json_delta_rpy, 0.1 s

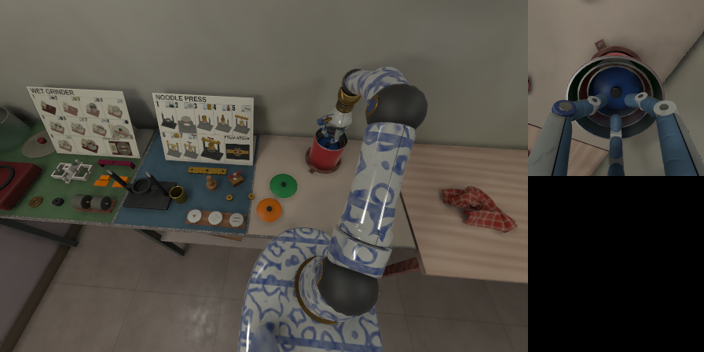R 629 -76 153, -1 0 -100, 100 -3 -1, 29, tips 0 -23 146, 20 11 146, -19 11 146. Base. Head 5 58. Camera 9 157 796, 53 5 -85, 9 -100 0

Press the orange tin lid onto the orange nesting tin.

{"arm": {"position": {"x": 1.2, "y": -1.8, "z": 4.5}}}
